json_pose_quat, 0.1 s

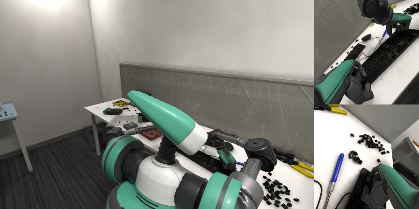R 597 -118 13, 6 9 -99, -27 -96 -10, 3, tips 17 33 106, 18 59 107, 7 45 65, -10 42 57, -22 41 52. L 546 148 80, 0 -1 -100, -91 41 -1, 10, tips 18 -29 107, 18 -65 108, 7 -43 74, -10 -40 66, -21 -39 60. Base. Camera -285 -267 702, 76 57 -33, 60 -80 -1
{"right": {"position": [0.597, -0.118, 0.013], "rotation": [0.046, -0.989, 0.135, -0.022], "gripper": 0.003, "thumb": [0.017, 0.033, 0.106], "index": [0.018, 0.059, 0.107], "middle": [0.007, 0.045, 0.065], "ring": [-0.010, 0.042, 0.057], "little": [-0.022, 0.041, 0.052]}, "left": {"position": [0.546, 0.148, 0.080], "rotation": [0.001, 0.545, -0.838, 0.005], "gripper": 0.010, "thumb": [0.018, -0.029, 0.107], "index": [0.018, -0.065, 0.108], "middle": [0.007, -0.043, 0.074], "ring": [-0.010, -0.040, 0.066], "little": [-0.021, -0.039, 0.060]}, "base": [0.000, 0.000, 0.000]}

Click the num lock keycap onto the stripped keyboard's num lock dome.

{"right": {"position": [0.598, -0.118, 0.012], "rotation": [0.046, -0.990, 0.135, -0.021], "gripper": 0.000, "thumb": [0.018, 0.035, 0.105], "index": [0.020, 0.054, 0.105], "middle": [0.007, 0.044, 0.065], "ring": [-0.010, 0.043, 0.057], "little": [-0.021, 0.041, 0.052]}, "left": {"position": [0.547, 0.148, 0.080], "index": [0.018, -0.064, 0.108], "middle": [0.007, -0.044, 0.073], "ring": [-0.010, -0.040, 0.065]}}
